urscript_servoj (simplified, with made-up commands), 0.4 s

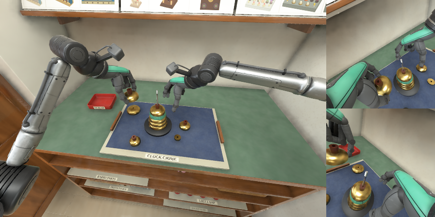R joints 98 46 -92 104 71 -52 55, 570 -56 148, -7 27 -96, 97 25 0, 78, tips 15 0 125, 24 93 125, 7 93 125, -10 40 66, -21 39 60. L joints 52 26 -23 110 48 -95 28, 547 95 201, -8 -24 -97, -95 30 0, 33, tips 15 -14 124, 14 -80 125, 6 -45 63, -10 -43 56, -22 -42 51. Torso joints 245. Base. Camera 163 -4 484, 74 -4 -68, -5 -100 1
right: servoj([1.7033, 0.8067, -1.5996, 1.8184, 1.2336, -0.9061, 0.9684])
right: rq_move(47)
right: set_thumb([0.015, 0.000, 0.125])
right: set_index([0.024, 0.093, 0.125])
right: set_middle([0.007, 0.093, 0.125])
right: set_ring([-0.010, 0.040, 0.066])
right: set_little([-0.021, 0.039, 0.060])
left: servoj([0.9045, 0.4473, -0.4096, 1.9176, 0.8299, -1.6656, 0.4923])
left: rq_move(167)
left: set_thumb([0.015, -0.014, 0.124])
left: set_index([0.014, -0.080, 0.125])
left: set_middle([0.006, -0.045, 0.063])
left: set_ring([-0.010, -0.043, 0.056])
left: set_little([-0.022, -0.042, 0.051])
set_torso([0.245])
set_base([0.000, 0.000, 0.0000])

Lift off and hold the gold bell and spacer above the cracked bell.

right: rq_move(48)
right: set_ring([-0.010, 0.041, 0.066])
left: servoj([0.6394, 0.5504, -0.3683, 1.9179, 0.8321, -1.4357, 0.3365])
left: rq_move(206)
left: set_thumb([0.017, -0.039, 0.119])
left: set_index([0.018, -0.054, 0.120])
left: set_little([-0.021, -0.041, 0.051])
set_base([0.000, 0.000, 0.0003])
